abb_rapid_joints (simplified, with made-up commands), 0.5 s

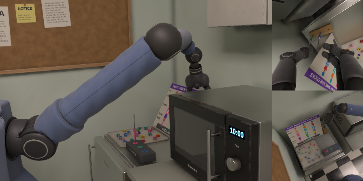R joints 19 129 -25 95 -67 27 15, 492 -898 228, 26 -15 -95, 24 97 -9, 28, tips 0 -26 177, 15 25 178, -15 25 179. Torso joints 481. Base. Camera -1040 -617 597, 98 2 -18, 1 -100 -5
MoveAbsJ [19.5,128.6,-25.3,95.5,-66.7,27.4,14.8], v10, fine, tool0;
g_MoveTo 28.1;
Set_thumb [0.0,-26.0,176.5];
Set_index [15.2,24.5,178.2];
Set_middle [-15.2,24.8,178.6];
Set_torso [481.4];
Set_base [0.0,0.0,0.0];

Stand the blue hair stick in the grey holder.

MoveAbsJ [20.2,128.0,-26.3,96.6,-65.9,25.4,15.3], v30, fine, tool0;
g_MoveTo 28.3;
Set_thumb [0.0,-26.3,176.4];
Set_index [15.2,23.8,178.2];
Set_middle [-15.2,25.1,178.8];
